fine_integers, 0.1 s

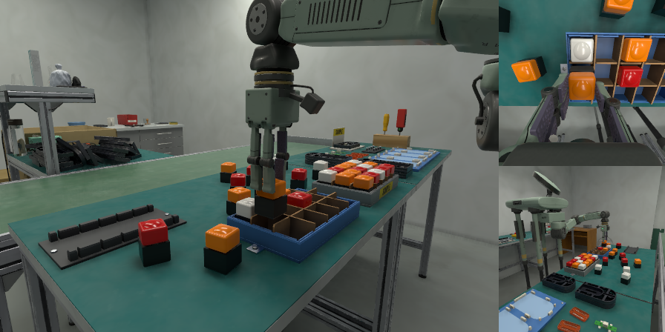R 534 318 120, 1 0 -100, 3 -100 0, 38. Base. Camera 246 697 241, 65 -73 -21, -74 -67 0
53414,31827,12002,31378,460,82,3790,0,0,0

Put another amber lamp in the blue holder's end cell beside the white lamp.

53318,31888,11180,31378,323,80,124,12,11,0
